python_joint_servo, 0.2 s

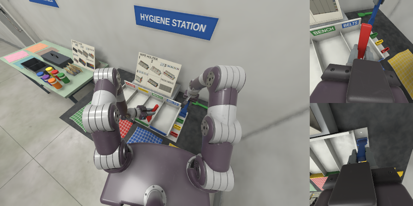R joints -4 45 -5 104 -6 28 28, 516 -169 211, 13 -4 -99, -33 -95 0, 27. L joints 15 33 37 118 -66 -63 -8, 406 91 193, 48 -71 -51, -82 -57 1, 23. Torso joints 828. Base. Camera 15 12 868, 57 9 -82, 16 -99 0
right.servo_j([-0.068, 0.793, -0.083, 1.819, -0.106, 0.490, 0.490])
right.gripper.move(0.027)
left.servo_j([0.255, 0.579, 0.642, 2.063, -1.156, -1.094, -0.141])
left.gripper.move(0.023)
torso.move(0.828)
base.move(0.000, 0.000, 0.000)

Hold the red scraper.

right.servo_j([-0.065, 0.800, -0.078, 1.818, -0.108, 0.480, 0.489])
right.gripper.move(0.017)
left.gripper.move(0.013)
